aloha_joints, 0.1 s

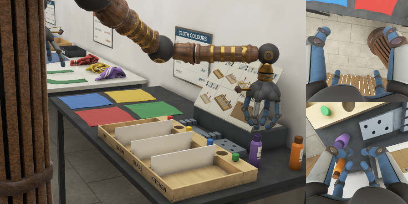R joints -5 59 78 79 -57 -94 -69, 650 -623 977, 0 0 -100, 100 -1 0, 43, tips 0 -31 179, 32 0 179, 0 31 179, -32 0 179. L joints 90 69 -92 131 73 -102 155, 465 426 1109, 0 0 -100, 42 -91 0, 195, tips 0 110 179, 110 0 179, 0 -110 179, -110 0 179. Torso joints 502. Base. Camera -902 -1104 1521, 81 52 -29, 55 -84 3
[1.563, 1.209, -1.607, 2.292, 1.272, -1.777, 2.711, 1.00, 0.000, 0.110, 0.179, 0.110, 0.000, 0.179, 0.000, -0.110, 0.179, -0.110, 0.000, 0.179, -0.081, 1.029, 1.367, 1.373, -0.996, -1.644, -1.208, 0.22, 0.000, -0.031, 0.179, 0.032, 0.000, 0.179, 0.000, 0.031, 0.179, -0.032, 0.000, 0.179, 0.502, 0.000, 0.000, 0.000]

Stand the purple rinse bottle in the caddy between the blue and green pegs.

[1.563, 1.209, -1.607, 2.292, 1.272, -1.777, 2.711, 1.00, 0.000, 0.110, 0.179, 0.110, 0.000, 0.179, 0.000, -0.110, 0.179, -0.110, 0.000, 0.179, -0.081, 1.028, 1.367, 1.378, -0.995, -1.646, -1.212, 0.22, 0.000, -0.031, 0.179, 0.032, 0.000, 0.179, 0.000, 0.032, 0.179, -0.032, 0.000, 0.178, 0.502, 0.000, 0.000, 0.000]
